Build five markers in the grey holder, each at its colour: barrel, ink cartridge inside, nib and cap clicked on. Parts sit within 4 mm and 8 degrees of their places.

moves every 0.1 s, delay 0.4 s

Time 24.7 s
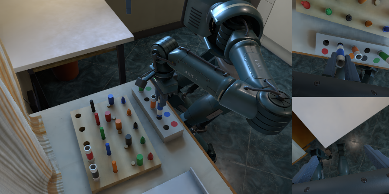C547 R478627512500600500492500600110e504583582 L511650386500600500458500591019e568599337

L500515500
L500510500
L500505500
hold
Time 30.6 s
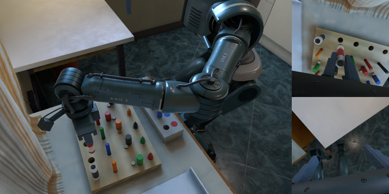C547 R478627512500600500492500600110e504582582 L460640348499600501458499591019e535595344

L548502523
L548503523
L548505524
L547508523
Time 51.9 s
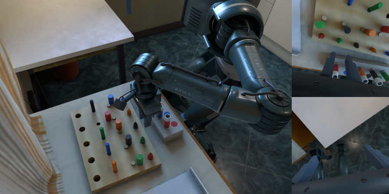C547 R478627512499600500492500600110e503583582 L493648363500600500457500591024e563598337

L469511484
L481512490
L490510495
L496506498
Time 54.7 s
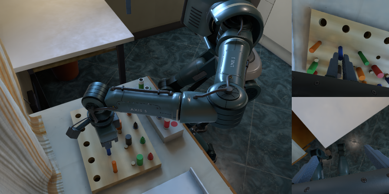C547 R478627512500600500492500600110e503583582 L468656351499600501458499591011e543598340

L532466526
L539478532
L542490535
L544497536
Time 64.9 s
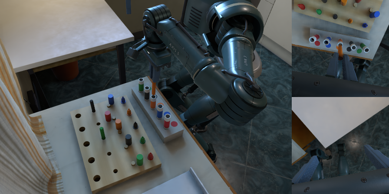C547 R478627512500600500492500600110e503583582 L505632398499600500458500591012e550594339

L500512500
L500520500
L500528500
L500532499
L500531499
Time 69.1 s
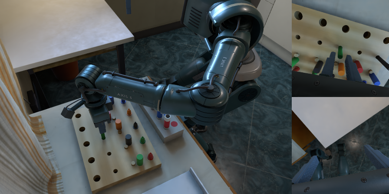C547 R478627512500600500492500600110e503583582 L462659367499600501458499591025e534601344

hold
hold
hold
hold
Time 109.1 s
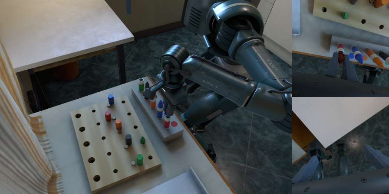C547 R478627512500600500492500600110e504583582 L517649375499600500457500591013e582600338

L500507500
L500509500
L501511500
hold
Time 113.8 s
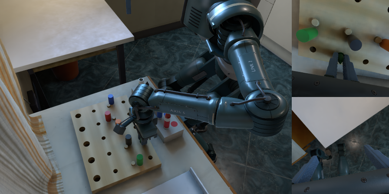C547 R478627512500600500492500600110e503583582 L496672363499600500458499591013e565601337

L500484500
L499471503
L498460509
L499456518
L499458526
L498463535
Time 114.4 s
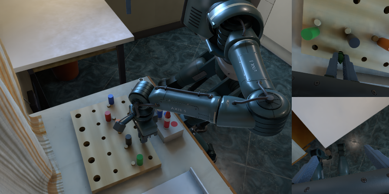C547 R478627512500600500492500600110e503583582 L496665363499600501458499591013e566600337

Re500501500 L498469540e473492502
L498476546e468490504
L498482548e464490507
L499490550e461490510
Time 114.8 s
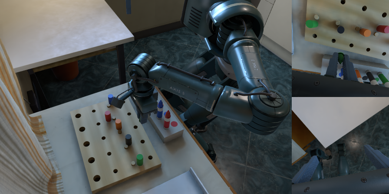C547 R478627512500600500492500600110e503583582 L495647374499600500458499591013e561599337

L499495551e458493513
L499501550e457494517
L499507549
L499512542
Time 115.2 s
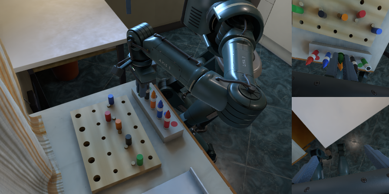C547 R478627512500600500492500600110e503583582 L494639394499600500458500591013e546595340

L499514533
L499514520
L499511509500500500500
L500506502
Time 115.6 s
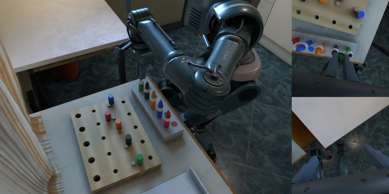C547 R478627512500600500492500600110e503583582 L494642414499600500458500591013e528593347

L500502500
hold
hold
L501504500
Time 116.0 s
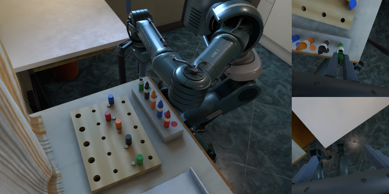C547 R478627512500600500492500600110e503583582 L494646420499600500458500591013e523594350

L501508500
L501510500
L500510500
L500509500
L500507500
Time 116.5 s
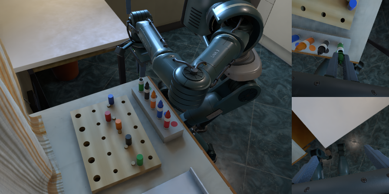C547 R478627512500600500492500600110e503583582 L494647420499600500458500591013e523595350

L500506500
L500507500
L500509500
L500510499
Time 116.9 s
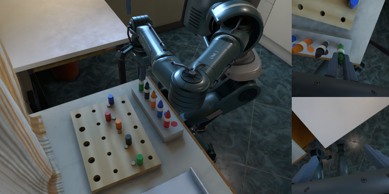C547 R478627512500600500492500600110e503583582 L494651420499600500458500591013e523597350

L501511499
hold
hold
hold
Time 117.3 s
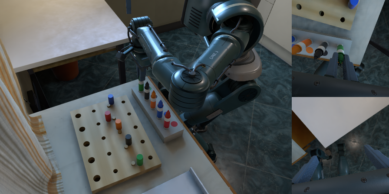C547 R478626512499600500492500600110e503583582 L494652420499600500458499591013e523597350

L501505499
L501501499500500499511
hold
L500500500
hold
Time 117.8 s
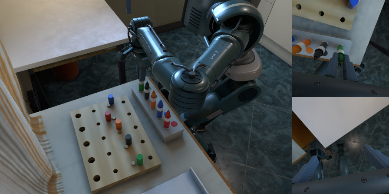C547 R478627512499600500492500600110e503583582 L494652420499600500458499591013e523597350

hold
hold
L500492500
L498483499500500500509
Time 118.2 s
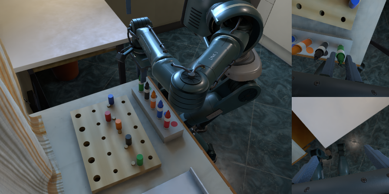C547 R478626512500600500492500600110e503583582 L494652420500600500458500591024e523597350

L487476495e500486501
L474474489
L461484484
L454499481
L453516480
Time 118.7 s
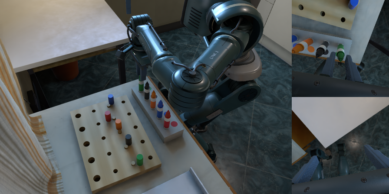C547 R478626512500600500492500600110e503583582 L493647419500600500458500591030e523594350

L459528482
L471535487
L482535492
L491527496
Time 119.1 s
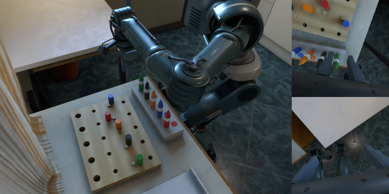C547 R478627512500600500492500600110e503583582 L476643413500600501458499591033e520594352

L496518498
L499509500
hold
hold
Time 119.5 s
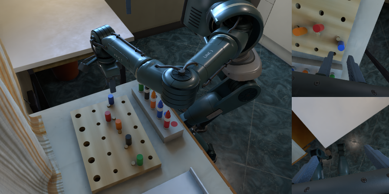C547 R478627512499600500492500600110e503583582 L465656408500600501457500590033e518600354

hold
L500508500e499500501
L500515500e499503501
L500519500e499506501
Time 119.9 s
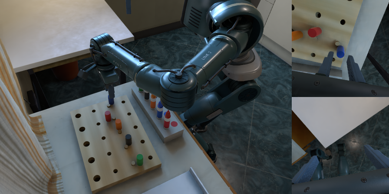C547 R478627512500600500492500600110e503583582 L465660407500600500457500591033e518601354

L500518500e499506501
L500513500
L500509500
L500505500
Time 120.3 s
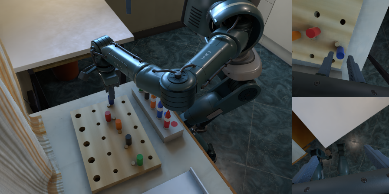C547 R478627512500600500492500600110e503583582 L465664408500600501457499590033e518602354

hold
hold
L500499500500500500477
hold
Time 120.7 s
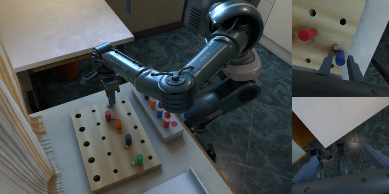C547 R478627512500600500492500600110e503583582 L464669408500600501457499590033e517603355

hold
hold
hold
hold
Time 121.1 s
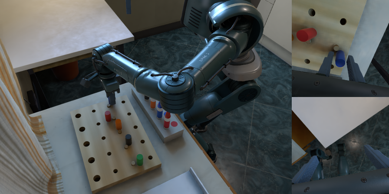C547 R478627512500600500492500600110e503583582 L465669408500600501457499590024e517603355

L500492500
L501482499
L505469498
L509460496
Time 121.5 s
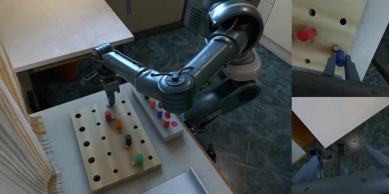C547 R478627512500600500492500600110e503583582 L464669408500600501457499590020e517603355

L517455492
L525456489
L533462485
L538469483
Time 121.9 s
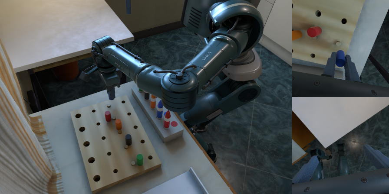C547 R478627512500600500492500600110e503583582 L467657407499600501458499591020e520599353

L543477480e539494481
L546484479e545495481
L548492478e549501483
L548499479
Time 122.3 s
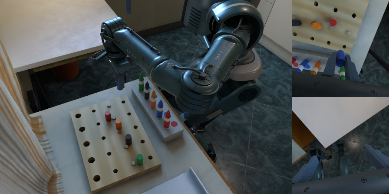C547 R478627512500600500492500600110e503583582 L480640401499600500458499591020e531594346

L543504481
L535506484
L523508490
L513508494
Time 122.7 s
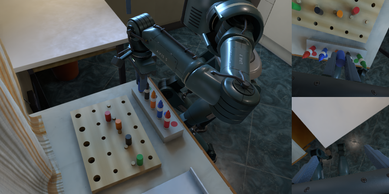C547 R478627512500600500492500600110e503583582 L500636391499600500458500591020e552595338

L506505498
hold
hold
hold
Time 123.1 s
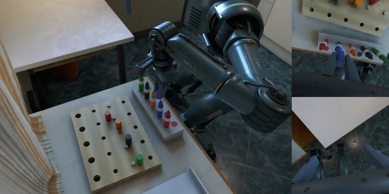C547 R478627512500600500492500600110e503583582 L510639386499600500458500591020e566598337

L500507499
L500514499
L500517499
L500515500
L501513500
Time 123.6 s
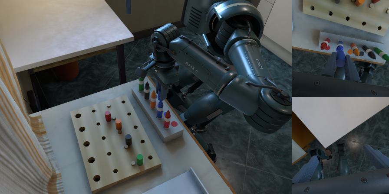C547 R478627512500600500492500600110e503583582 L511640386500600500458500591020e566598337

L500511500
L500509500
L500508500
L501510500
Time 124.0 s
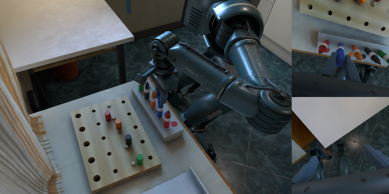C547 R478627512500600500492500600110e503583582 L511647386500600500457500591020e568599337

L501511500
hold
hold
L501506500
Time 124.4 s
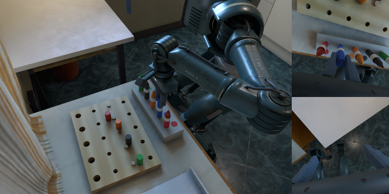C547 R478627512499600499492500600110e503583582 L511649386499600500457500591020e568599337

L501501500500500499510
L501501500500500499508
L501501500
hold
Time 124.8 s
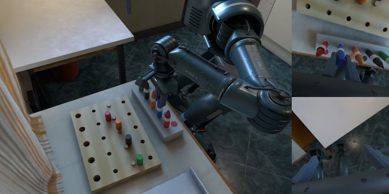C547 R478627512499600499492500600110e503583582 L511649386499600499457500590020e568599337

L500499500
hold
hold
hold
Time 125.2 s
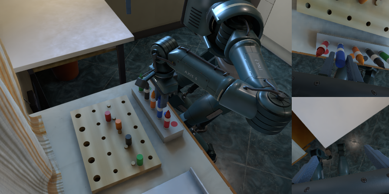C547 R478626512500600500492500600110e503583582 L511649386500600499457501590028e568599337

L499491500
L499482499500500500505
L496474497
L491471493
L478478481
L467490470
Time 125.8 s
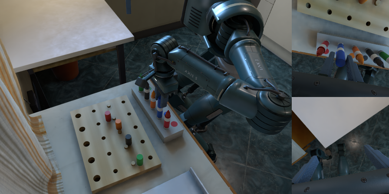C547 R478627512500600500492500600110e503583582 L511646386500600499457500590028e567598337

L462505465
L461517464500500501500
L464529467
L470537472
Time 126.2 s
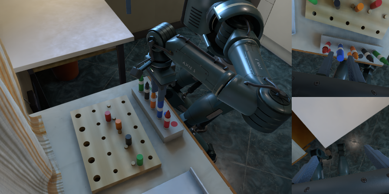C547 R478627512500600500492500600110e503583582 L505636381500600500457500590033e563597337

L478540480
L487539487
L494529494
Re500500500 L498519498e498499500
